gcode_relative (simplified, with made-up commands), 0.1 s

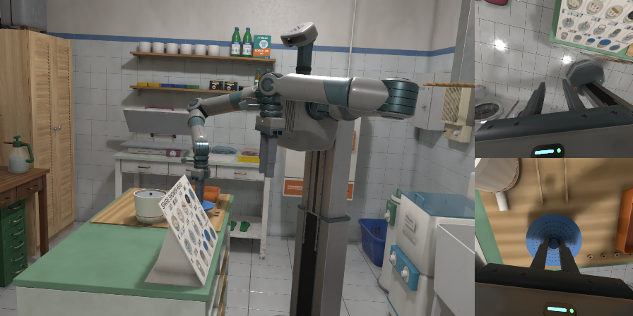R 365 -325 74, 0 0 -100, -70 -71 0, 26. L 439 388 383, 1 0 -100, -18 -98 0, 44. Base. Camera 1065 1411 640, -45 -87 -18, -89 45 5

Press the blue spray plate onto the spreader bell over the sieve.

T1 G91 G1 X7.3 Y1.2 Z20.0 A0.0 B0.2 C0.7 S0.0
